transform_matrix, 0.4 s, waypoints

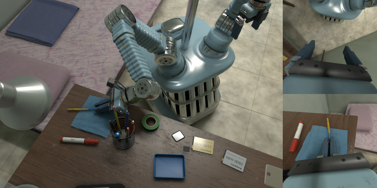R 254 -641 20, -40 -73 -56, -87 49 0, 9. L 312 -26 176, 0 0 -100, 0 100 0, 94. Camera 754 -735 878, -47 26 -84, 50 87 0
right matrix: -0.270 -0.874 -0.403 0.254 -0.486 0.486 -0.726 -0.641 0.831 0.000 -0.556 0.020; gripper: 0.009
left matrix: -1.000 0.000 -0.002 0.312 0.000 1.000 0.001 -0.026 0.002 0.001 -1.000 0.176; gripper: 0.094

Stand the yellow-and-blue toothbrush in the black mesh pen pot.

right matrix: -0.272 -0.874 -0.403 0.256 -0.486 0.486 -0.727 -0.636 0.831 -0.002 -0.556 0.036; gripper: 0.008
left matrix: -1.000 0.000 -0.001 0.312 0.000 1.000 0.000 -0.026 0.001 0.000 -1.000 0.176
